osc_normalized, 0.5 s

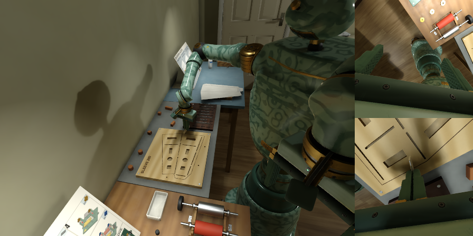R 328 -385 71, 0 0 -100, 53 -85 0, 2. L 451 291 443, 0 0 -100, 0 -100 0, 110. Base. Camera 678 357 762, -30 -74 -60, -90 43 -8

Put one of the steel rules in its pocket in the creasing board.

[0.186, 0.039, -0.024, 0.001, -0.006, 0.508, 1.00, 0.000, 0.000, 0.000, 0.000, 0.000, 0.000, -1.00, 0.000, 0.000, 0.000]
